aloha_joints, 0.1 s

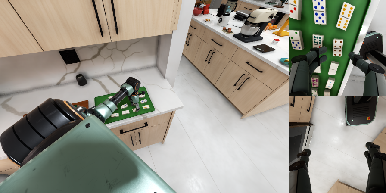R joints -34 7 140 0 -106 -83, 228 -271 119, 0 -10 -99, 5 99 -10, 126, tips 0 -75 146, 12 74 147, -12 74 147. L joints 10 30 81 30 -92 62, 460 437 55, 0 0 -100, -40 -92 0, 50, tips 0 34 146, 12 -33 147, -12 -33 147. Torso joints 945. Base. Head 40 50. Camera 111 51 783, 49 42 -76, 64 -77 0
[0.166, 0.524, 1.420, 0.518, -1.607, 1.086, 0.40, 0.000, 0.034, 0.146, 0.012, -0.033, 0.147, -0.012, -0.033, 0.147, -0.595, 0.115, 2.449, -0.004, -1.855, -1.454, 1.00, 0.000, -0.075, 0.146, 0.012, 0.074, 0.147, -0.012, 0.074, 0.147, 0.945, 0.000, 0.000, 0.000, 0.700, 0.868]

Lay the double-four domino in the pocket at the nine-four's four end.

[0.175, 0.500, 1.372, 0.492, -1.573, 1.066, 0.31, 0.000, 0.028, 0.146, 0.012, -0.027, 0.147, -0.012, -0.028, 0.147, -0.595, 0.117, 2.449, -0.002, -1.855, -1.452, 1.00, 0.000, -0.075, 0.146, 0.012, 0.074, 0.147, -0.012, 0.074, 0.147, 0.945, 0.000, 0.000, 0.000, 0.697, 0.868]
